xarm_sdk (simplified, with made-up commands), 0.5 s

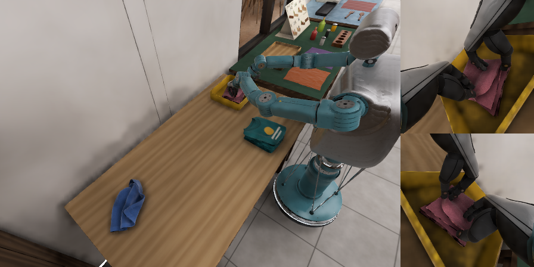R 672 -79 844, -6 7 -100, 94 35 -3, 35, tips 15 22 124, 21 72 126, 5 72 126. L 678 7 853, -4 -8 -100, -95 30 2, 0, tips 16 -37 126, 23 -52 126, 4 -50 126. Base. Camera 126 972 1719, 45 -49 -75, -78 -62 -7
right.set_servo_cartesian([671.8, -79.5, 844.3, -178.4, -4.9, 110.5])
right.set_gripper_position(309)
right.move_thumb(15.4, 22.0, 124.3)
right.move_index(21.1, 71.7, 125.7)
right.move_middle(4.5, 72.1, 125.7)
left.set_servo_cartesian([677.6, 6.6, 852.9, 179.0, -5.2, -107.5])
left.set_gripper_position(0)
left.move_thumb(16.2, -37.0, 125.7)
left.move_index(22.6, -51.9, 126.0)
left.move_middle(4.5, -50.5, 126.0)
base.move(0.0, 0.0, 0.0)

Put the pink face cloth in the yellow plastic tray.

right.set_servo_cartesian([672.4, -79.2, 834.1, -177.8, -5.1, 110.5])
right.set_gripper_position(295)
right.move_thumb(15.5, 23.5, 124.4)
right.move_index(21.1, 69.5, 125.7)
right.move_middle(4.0, 70.3, 125.5)
left.set_servo_cartesian([677.5, 6.5, 853.0, 179.0, -5.2, -107.5])
left.move_thumb(16.6, -54.4, 119.9)
left.move_index(20.2, -41.3, 121.9)
left.move_middle(4.7, -45.3, 123.5)
